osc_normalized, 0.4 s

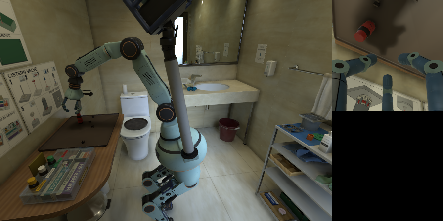R 526 -115 135, 31 -7 -95, 13 99 -4, 40, tips 0 -28 146, 25 14 147, -24 14 147. Base. Camera 72 838 516, -11 -90 -41, -99 13 -2

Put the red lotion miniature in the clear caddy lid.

[0.039, -0.391, -0.044, 0.002, -0.032, -0.133, 0.43, 0.000, 0.000, 0.000, 0.000, 0.000, 0.000, 0.000, 0.000, 0.000, 0.000, 0.000, 0.000]
